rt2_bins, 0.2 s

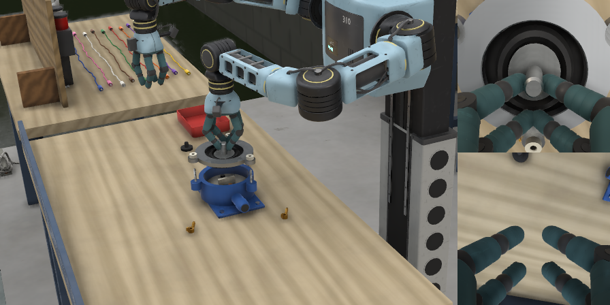R 561 -230 242, 0 0 -100, -23 97 0, 14, tips 19 -16 131, 19 15 131, -19 15 131, -19 -15 131. L 454 19 141, 0 0 -100, 87 -50 0, 8, tips 18 12 130, 19 -12 131, -19 -5 130, -19 4 130. Base. Camera 1001 1622 907, -30 -86 -42, -93 35 -6

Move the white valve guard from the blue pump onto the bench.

0 117 157 115 130 128 208 217 128 128 128 128 128 128 128 128 128 128 128 128 135 150 135 128 128 128 255 128 128 128 128 128 128 128 128 128 128 128 128 128 128 128
